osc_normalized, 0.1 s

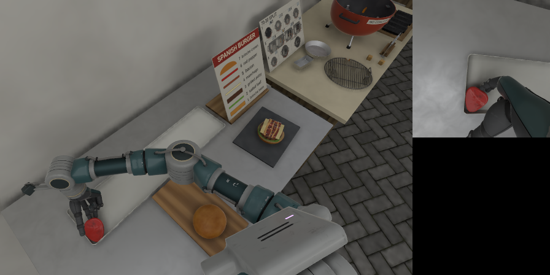R 517 214 69, -67 31 -67, 60 -31 -74, 96, tips 15 -11 123, 24 100 125, 6 106 125, -10 40 66, -21 39 59. Base. Camera 127 94 878, 40 -40 -83, -66 -75 4

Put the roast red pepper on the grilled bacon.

[-0.001, 0.001, -0.008, 0.000, 0.000, -0.014, -0.88, 0.000, 0.000, 0.000, 0.000, 0.000, 0.000, 0.000, 0.000, 0.000, 0.000, 0.000, 0.000, 0.000, 0.000, 0.000, 0.000, 0.000, 0.000]
